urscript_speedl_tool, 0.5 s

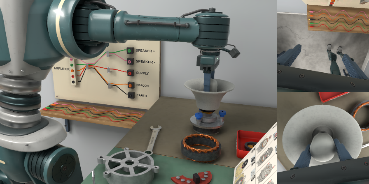R 248 312 999, 0 100 0, -41 0 -91, 57. L -449 230 1414, 0 100 0, 86 0 -51, 110. Base. Camera 481, 0 31 95, 100 2 0

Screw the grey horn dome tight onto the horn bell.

speedl(in_tool([0.000, 0.000, 0.001, -0.01, 0.01, 1.59]), a=5) # right
rq_move(132) # right
speedl(in_tool([0.000, 0.000, 0.000, 0.00, 0.00, 0.00]), a=5) # left
rq_move(0) # left
set_base([0.000, 0.000, 0.000])
